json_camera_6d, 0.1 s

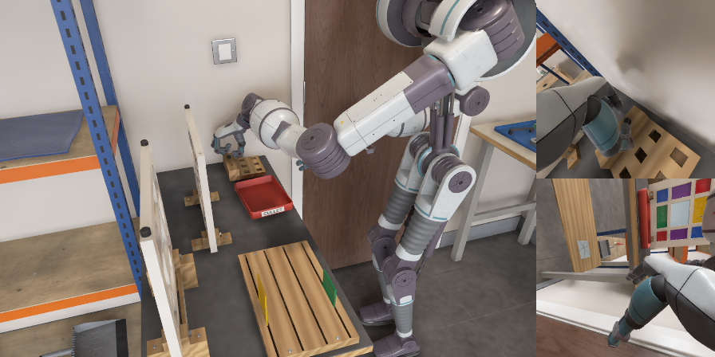R 189 -75 1615, -42 29 86, -78 37 -51, 119, tips 21 -14 152, 30 130 154, 6 130 154. L -156 -89 1557, -1 85 53, 99 9 -12, 12, tips 24 -35 133, 26 -81 135, 9 -54 93. Base. Camera 774, -4 -85 -53
{"right": {"position": [0.189, -0.075, 1.615], "rotation": [0.463, 0.883, -0.076, -0.780, 0.365, -0.509], "gripper": 0.119, "thumb": [0.021, -0.014, 0.152], "index": [0.030, 0.130, 0.154], "middle": [0.006, 0.130, 0.154]}, "left": {"position": [-0.156, -0.089, 1.557], "rotation": [0.153, -0.526, 0.837, 0.988, 0.090, -0.124], "gripper": 0.012, "thumb": [0.024, -0.035, 0.133], "index": [0.026, -0.081, 0.135], "middle": [0.009, -0.054, 0.093]}, "base": [0.000, 0.000, 0.000]}

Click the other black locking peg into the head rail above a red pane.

{"right": {"position": [0.189, -0.075, 1.615], "rotation": [0.463, 0.883, -0.076, -0.780, 0.365, -0.508], "gripper": 0.119, "thumb": [0.021, -0.014, 0.152], "index": [0.030, 0.130, 0.154], "middle": [0.006, 0.130, 0.155]}, "left": {"position": [-0.156, -0.080, 1.563], "rotation": [0.147, -0.528, 0.836, 0.989, 0.088, -0.118], "gripper": 0.012, "thumb": [0.024, -0.036, 0.133], "index": [0.025, -0.082, 0.135], "middle": [0.009, -0.054, 0.093]}, "base": [0.000, 0.000, 0.000]}
